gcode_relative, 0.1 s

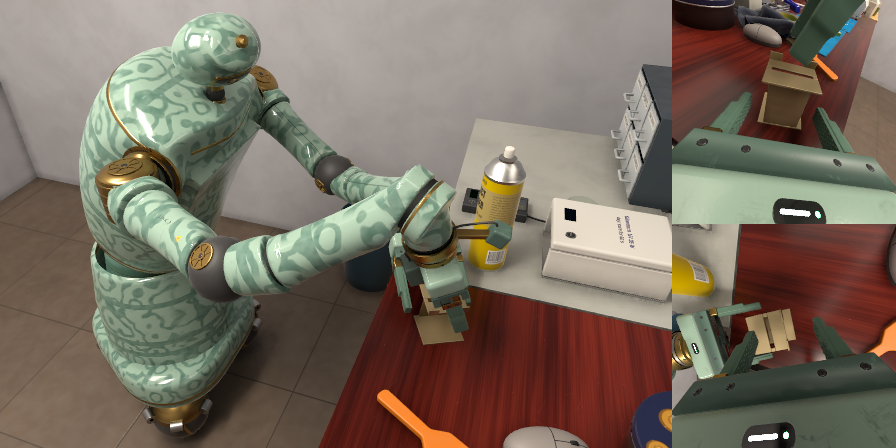R 779 -297 849, 26 28 -92, 43 -89 -15, 76. L 755 -240 784, 41 -84 -37, -90 -44 0, 85. Camera 797 -871 1390, -26 76 -59, 95 32 0

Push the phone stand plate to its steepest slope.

T2 G91 G1 X0.4 Y-1.2 Z-0.3
